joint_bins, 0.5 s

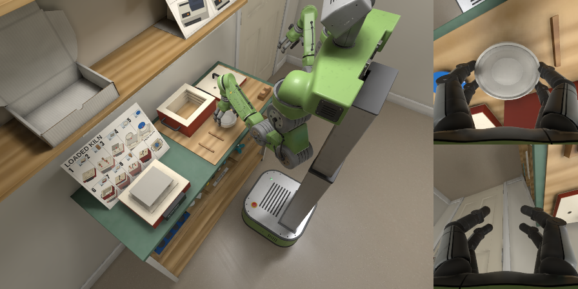R joints 52 -26 89 67 70 -144 -60, 388 -502 207, 36 -11 -93, 31 95 0, 51, tips 18 -34 147, 18 34 147, -18 34 147, -18 -34 147. L joints -23 -27 86 46 50 -134 -41, 441 43 59, 0 0 -100, 40 92 0, 99, tips 19 60 147, 18 -55 147, -18 -54 147, -18 60 149. Torso joints 761. Base. Camera -70 796 1116, 35 -45 -82, -81 -58 -3

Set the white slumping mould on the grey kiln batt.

128 128 127 128 128 129 127 104 128 128 128 128 128 128 128 128 128 128 128 128 184 116 146 129 138 113 129 171 128 134 128 128 121 129 128 121 129 128 136 128 129 128 128 128
